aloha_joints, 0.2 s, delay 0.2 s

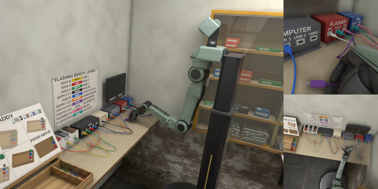R joints 5 2 105 -12 -63 58, 640 -52 -1, 37 29 -88, 61 -79 0, 3, tips 22 40 129, 24 73 131, 8 52 90, -14 49 80. Torso joints 604. Base. Camera -286 1391 817, 47 -83 -31, -85 -51 7
[0.081, 0.031, 1.828, -0.215, -1.102, 1.018, 0.03, 0.022, 0.040, 0.129, 0.024, 0.073, 0.131, 0.008, 0.052, 0.090, -0.014, 0.049, 0.080, 0.604, 0.000, 0.000, 0.000]

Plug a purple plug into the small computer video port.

[0.192, 0.055, 1.806, 0.078, -1.080, 0.616, 0.02, 0.023, 0.041, 0.128, 0.024, 0.073, 0.131, 0.008, 0.052, 0.090, -0.014, 0.049, 0.080, 0.604, 0.000, 0.000, 0.000]
